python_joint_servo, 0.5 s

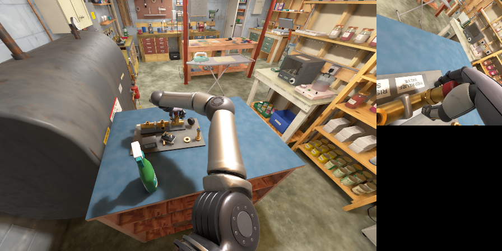R joints 124 66 40 75 -107 -89 112, 466 -522 89, 0 1 -100, -27 -96 -1, 39, tips 13 13 105, 18 65 105, 3 65 106, -10 66 103. Torso joints 808. Base. Head -57 43. Camera 98 -70 577, 39 -61 -69, -84 -54 0
arm.servo_j([2.165, 1.150, 0.701, 1.317, -1.868, -1.550, 1.948])
arm.gripper.move(0.039)
arm.move_thumb(0.013, 0.013, 0.105)
arm.move_index(0.018, 0.065, 0.105)
arm.move_middle(0.003, 0.065, 0.106)
arm.move_ring(-0.010, 0.066, 0.103)
torso.move(0.808)
base.move(0.000, 0.000, 0.000)
head.move(-1.002, 0.754)

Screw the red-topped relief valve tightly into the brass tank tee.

arm.servo_j([2.162, 1.146, 0.701, 1.312, -1.863, -1.553, 1.954])
arm.gripper.move(0.025)
arm.move_thumb(0.013, 0.020, 0.105)
arm.move_index(0.018, 0.058, 0.105)
arm.move_middle(0.003, 0.056, 0.106)
arm.move_ring(-0.010, 0.058, 0.102)
head.move(-1.000, 0.754)
